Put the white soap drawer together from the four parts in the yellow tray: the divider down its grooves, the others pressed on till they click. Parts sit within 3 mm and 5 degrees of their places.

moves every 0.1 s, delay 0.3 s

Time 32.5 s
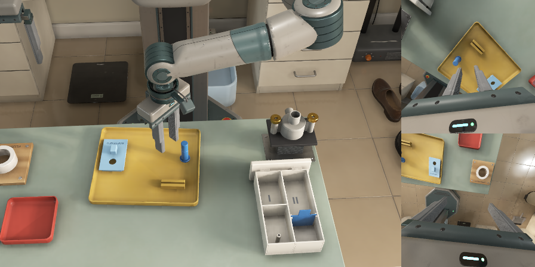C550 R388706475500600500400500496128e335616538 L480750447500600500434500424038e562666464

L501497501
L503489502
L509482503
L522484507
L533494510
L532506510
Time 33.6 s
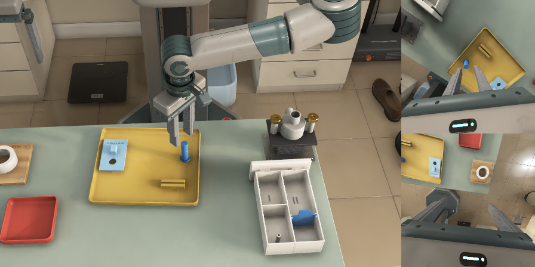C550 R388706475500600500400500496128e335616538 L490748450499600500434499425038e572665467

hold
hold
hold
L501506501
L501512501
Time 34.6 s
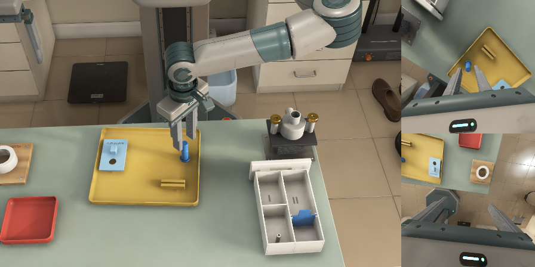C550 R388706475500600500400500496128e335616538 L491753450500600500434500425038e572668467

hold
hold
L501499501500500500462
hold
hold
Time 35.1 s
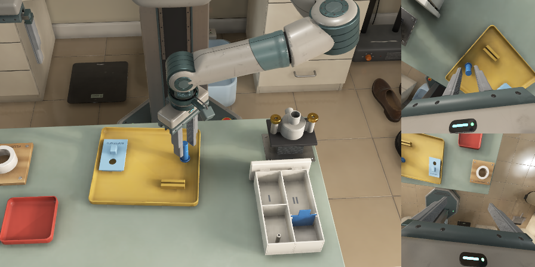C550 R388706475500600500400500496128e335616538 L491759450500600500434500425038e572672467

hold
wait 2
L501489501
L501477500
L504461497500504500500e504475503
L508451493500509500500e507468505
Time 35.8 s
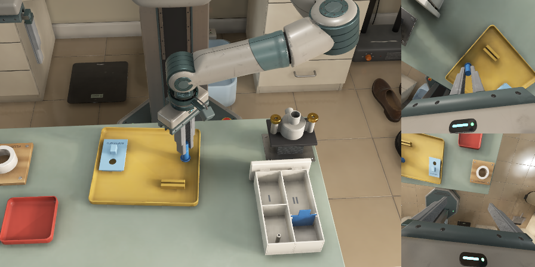C550 R388706475500600500400500496128e335616538 L491759450500600500434500425017e572672467

L519448481500514500500e512470507
L530452468500517500500
L542465456500518500500
L549478447500519500500
L552489443500519500500
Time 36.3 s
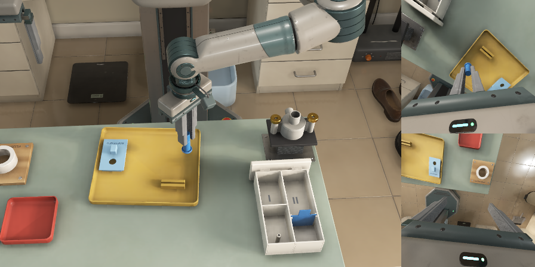C550 R388706475500600500400500496128e335616538 L493746448500600500429500430017e574663468

L554495442499520500500
L555498441499520499500
L555499441498520499500
L555499440499519499500
L555500441499519500500
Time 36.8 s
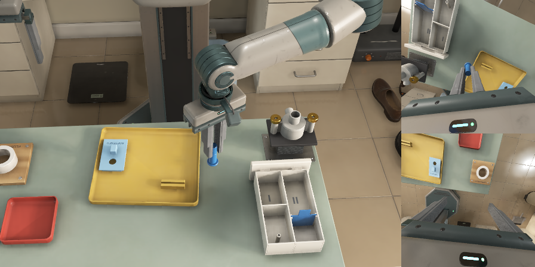C550 R388706475500600500400500496128e335616538 L510737428499600501413500450017e583661472

L554502442499519500500
L552505444498519500500
L546510451498517500500
L537516460498515499500
L526519473499510499500
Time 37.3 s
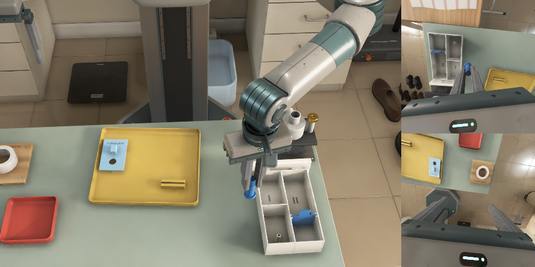C550 R388706475500600500400500496128e335616538 L531737405499600501403500474017e584665472

L515519484499507499500
L507515492
L503510497
L501505500
L501503501
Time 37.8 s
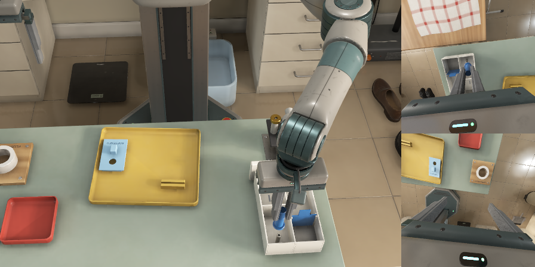C550 R388706475500600500400500496128e335616538 L544741391499600501400499491017e578670469

hold
L501501501
hold
hold
hold
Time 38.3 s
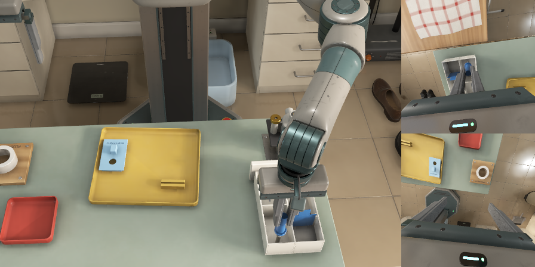C550 R388706475500600500400500496128e335616538 L545745389500600500400500494017e577672468

hold
L501502502
L501504502
L501506502499499500500
L501507502
L501507502
L501507502
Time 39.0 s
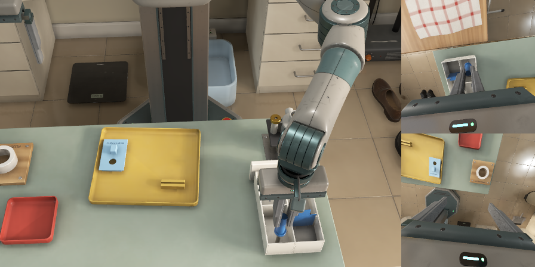C550 R388706475500600500400500496128e335616538 L545746389500600500400500494017e577672468

L501507502
L501507501
L501507501
L500507501
L500507501
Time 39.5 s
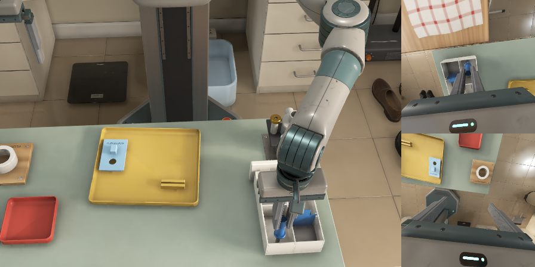C550 R388706475500600500400500496128e335616538 L545749389500600500400500493017e578674469

L501508502
L501508501
L501507501
L501506502
L501506502
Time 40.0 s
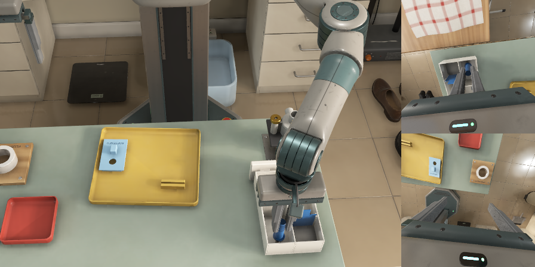C550 R388706475500600500400500496128e335616538 L545752389500600500400500493017e577676468

L501507502
L501507501
L500507501
L500507501
L500507501
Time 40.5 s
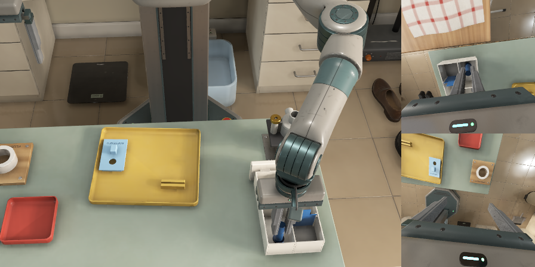C550 R388706475500600500400500496128e335616538 L545755389500600499400500493017e577677469

L501507501
L501507501
L501507502
L501507502
L501510502
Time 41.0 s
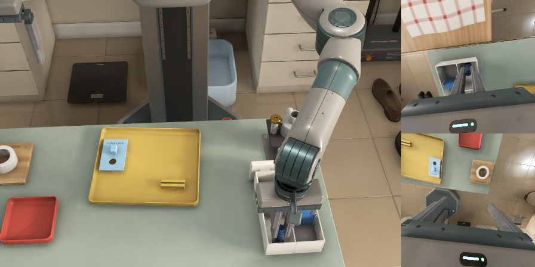C550 R388706475500600500400500496128e335616538 L545758389500600500400500493017e577679468

L501512502
L501515501
L501500500
L501500501
hold
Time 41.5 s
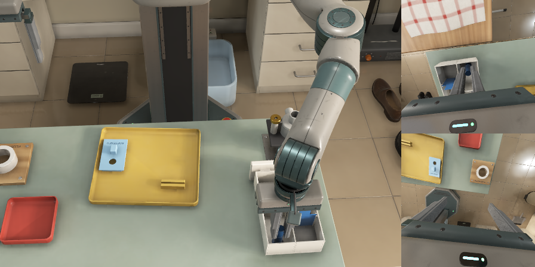C550 R388706475500600500400500496128e335616538 L545759389500600499400500493017e576680468

hold
hold
hold
L501498502
L500496502
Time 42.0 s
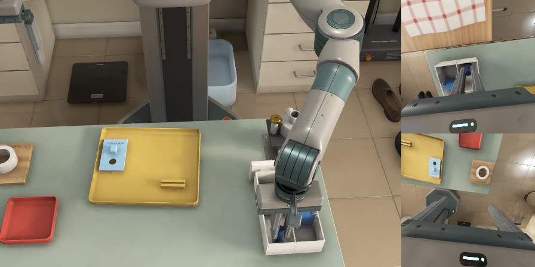C550 R388706475500600500400500496128e335616538 L545759389500600500400500493016e576680468

hold
hold
L501496501
hold
hold
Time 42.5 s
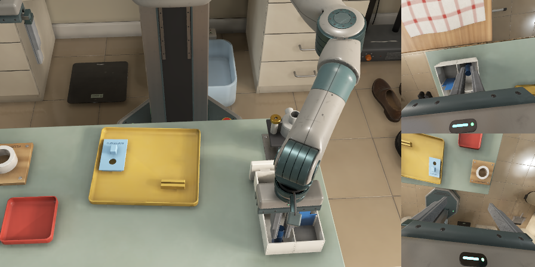C550 R388706475500600500400500496128e335616538 L545759389500600500400500493016e577679468

hold
L501500502
L501501502
hold
L500501502501500500510
hold
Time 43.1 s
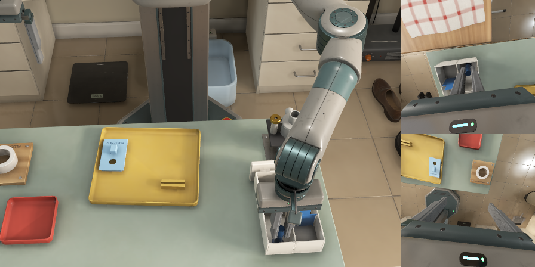C550 R388706475500600500400500496128e335616538 L545759389500600499400500493016e577679469

hold
hold
hold
hold
L501488501
L500476502
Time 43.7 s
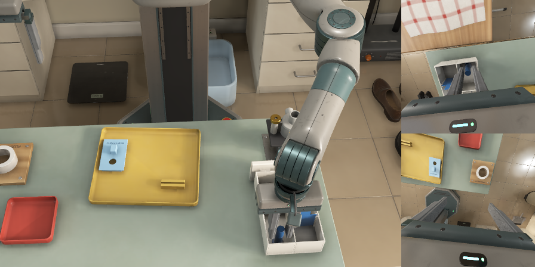C550 R388706475500600500400500496128e335616538 L545759389500600500400500493026e576680468

L497462504
L490456509500501500503
L473463520
L455477532500501500500
L441489541500501500500
L434496545
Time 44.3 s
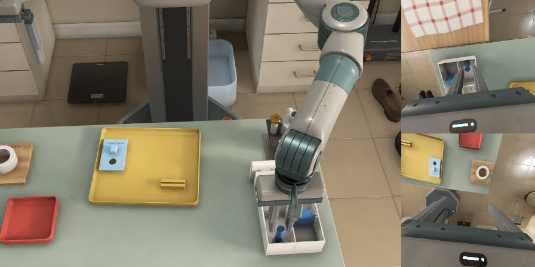C550 R388706475500600500400500496128e335616538 L544750390500600500400500493028e578675469

L431498547500502500500
L430499547
L430499548501502501503
L430499548501502501504
L431499548e467497490
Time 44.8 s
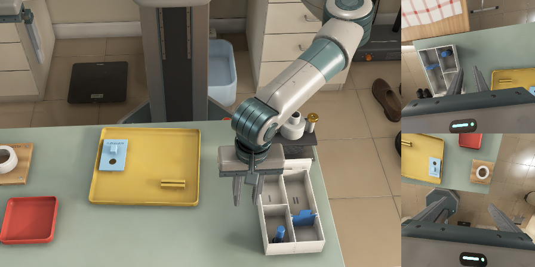C550 R388706475500600500400500496128e335616538 L526745402500600499400500494029e578670469

L431499548e463496490
L431499547501501501500e458495490
L431500548501502501500e456497491
L431500547e450500491
L431499547
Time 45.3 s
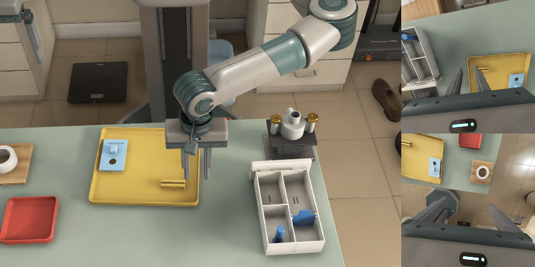C550 R388706475500600500400500496128e335615538 L499745419500600499400500497033e568668466

L431499547500502500500
L432501547
L435509545500502500500
L440518542
L453529533
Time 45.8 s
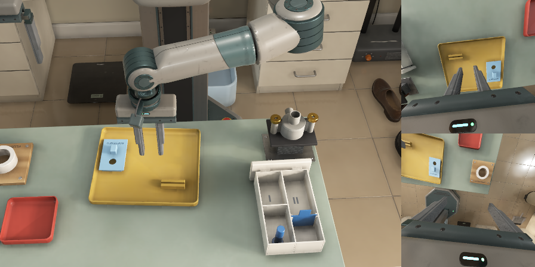C550 R388706475500600500400500496128e335615538 L468745439500600500400500499033e550667462

L467535524500501501500
L481532514500501501500
L491525508
L497515503
hold
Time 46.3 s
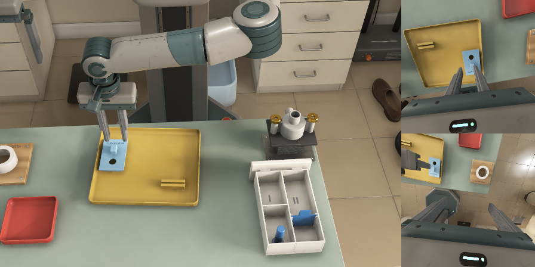C550 R388706475500600500400500496128e335615537 L446752453501600500400501501033e530672462

hold
hold
hold
L501509501
L500518501
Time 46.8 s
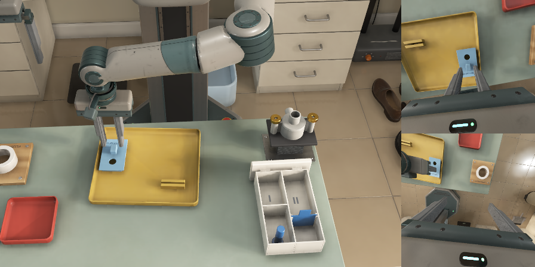C550 R388706475500600500400500496128e335615537 L444759455500600500400500501033e527676463

L500523501
L500521500
L501514501
L501507501
hold
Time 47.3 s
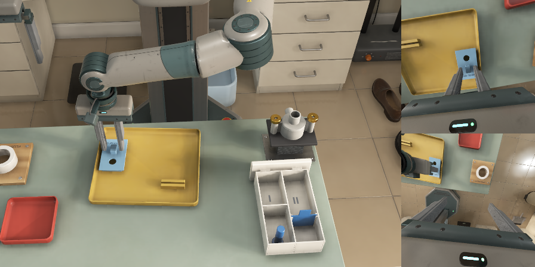C550 R388706475500600500400500496128e335615537 L444764455500600500400500501033e527679463

L501500501500500501466
hold
hold
hold
hold
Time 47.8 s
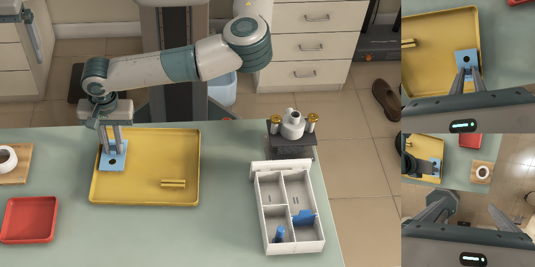C550 R388706475500600500400500496128e335615537 L444767455500600500400500501015e527681463

hold
L501489501
L501477500
L505459498
L513448494500500499500
L529446486500499499500
L545452477501499499500
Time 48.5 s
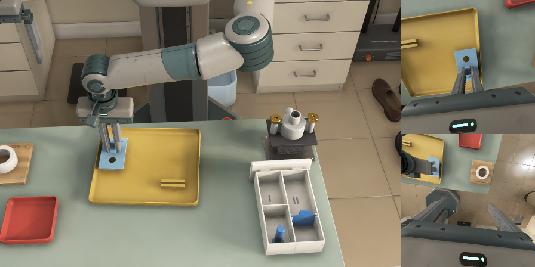C550 R388706475500600500400500496128e335615537 L444763454499600500400499501015e527680463

L559466468501498499500
L568480463
L572490461501498498500
L574496461
L574498460
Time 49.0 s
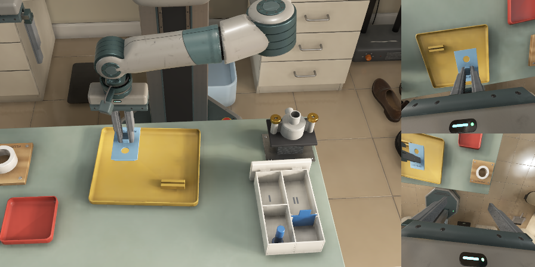C550 R388706475500600500400500496128e335615537 L455747448500600500400500500015e538669462

L575499460500499498500
L575499459
L575500459500498498500
L575500459
L575499460501498499500
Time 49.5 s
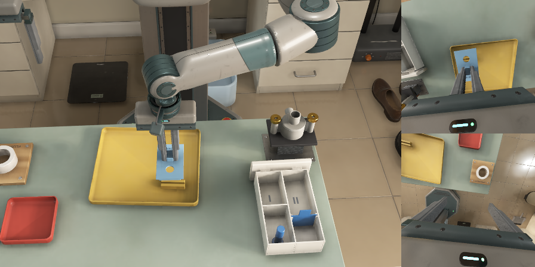C550 R388706475500600500400500496128e335615538 L485745431502600502400502498015e560668464

L575499460500498499500
L575499460500498499500e524500508
L574500460500498498500
L572500461
L565501465
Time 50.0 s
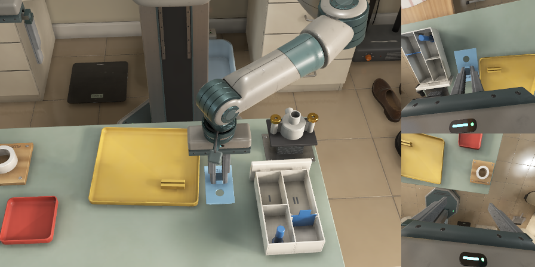C550 R388706475500600500400500496128e335615538 L514745415503600503400503496015e576669468

L556503471500499499500
L542506479
L529508486
L516508492499500499500
L507506497
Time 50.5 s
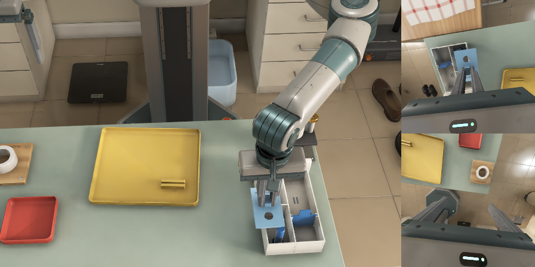C550 R388706475500600500400500496128e335616538 L538745402504600504400504495015e582670470

L503504499
hold
L501501501
L501501501
hold
